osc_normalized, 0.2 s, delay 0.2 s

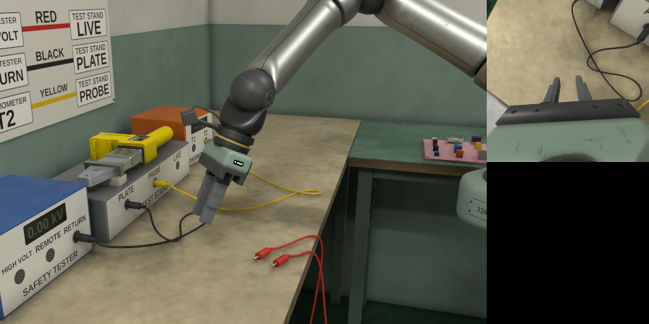R 599 -245 84, 43 -2 -90, -16 -99 -5, 30. Base. Camera 976 500 439, -50 -81 -30, -85 52 0

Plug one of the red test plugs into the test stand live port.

[-0.231, 0.108, -0.038, -0.028, 0.008, 0.277, 0.45, 0.000, 0.000, 0.000]
